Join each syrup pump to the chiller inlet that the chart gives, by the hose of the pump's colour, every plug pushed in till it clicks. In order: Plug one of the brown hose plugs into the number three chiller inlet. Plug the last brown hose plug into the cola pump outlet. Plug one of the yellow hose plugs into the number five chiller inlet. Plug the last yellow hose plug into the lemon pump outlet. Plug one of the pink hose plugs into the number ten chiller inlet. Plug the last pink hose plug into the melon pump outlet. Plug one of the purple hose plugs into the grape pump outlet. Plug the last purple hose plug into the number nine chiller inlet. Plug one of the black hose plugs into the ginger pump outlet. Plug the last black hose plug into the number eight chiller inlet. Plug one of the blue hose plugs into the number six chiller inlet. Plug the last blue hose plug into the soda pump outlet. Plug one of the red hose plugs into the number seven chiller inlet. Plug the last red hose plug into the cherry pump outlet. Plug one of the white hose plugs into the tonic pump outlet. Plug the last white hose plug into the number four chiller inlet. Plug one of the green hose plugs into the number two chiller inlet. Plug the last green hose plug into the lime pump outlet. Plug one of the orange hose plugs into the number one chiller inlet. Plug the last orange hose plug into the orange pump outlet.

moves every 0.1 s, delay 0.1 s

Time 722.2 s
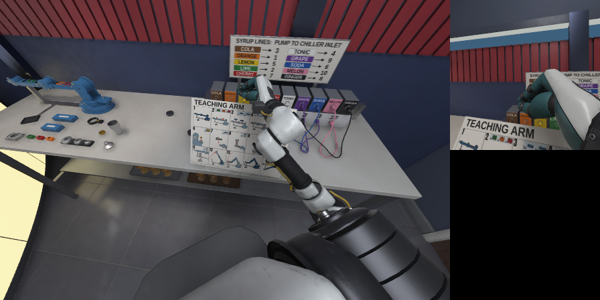C550 R512567374438543566525432568000t515540624i521549625m504549625r488551622l472553609e576617283 E475548

Rt501505499 B532559464
Rm500499500 B533561463
Rm500499500 B532559464
B531556466
Rt501503499 B527550470
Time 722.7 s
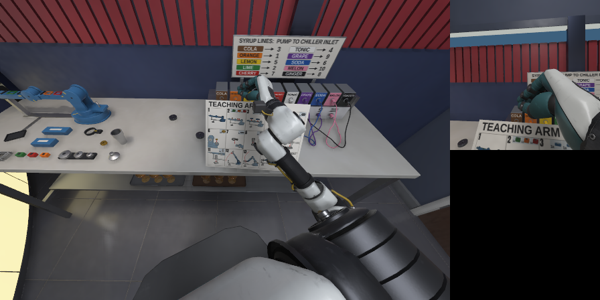C550 R513567374438543566525432568000t515541624i521550626m504550625r488551622l472553609e580616283 E475548

B523543474
B518534479
B513524485
B506511493
hold
